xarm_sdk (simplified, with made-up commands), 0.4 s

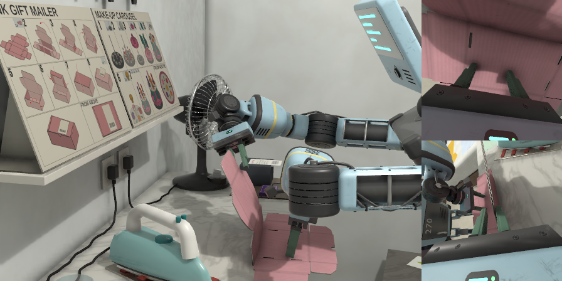R 615 -90 185, -33 69 -64, 91 5 -42, 20. L 462 29 16, 18 0 -98, 1 -100 0, 66. Base. Camera 388 1389 558, 20 -96 -20, -98 -21 1
right.set_servo_cartesian([614.9, -89.6, 184.9, -146.7, -39.8, 70.1])
right.set_gripper_position(152)
left.set_servo_cartesian([461.8, 29.1, 16.3, 179.9, -10.7, 0.8])
left.set_gripper_position(512)
base.move(0.0, 0.0, 0.0)

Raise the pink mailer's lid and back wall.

right.set_servo_cartesian([617.1, -122.6, 208.3, -150.7, -39.0, 72.6])
left.set_servo_cartesian([460.9, 29.0, 13.3, 179.8, -10.4, 0.8])
left.set_gripper_position(511)
base.move(-0.1, 0.1, 0.0)
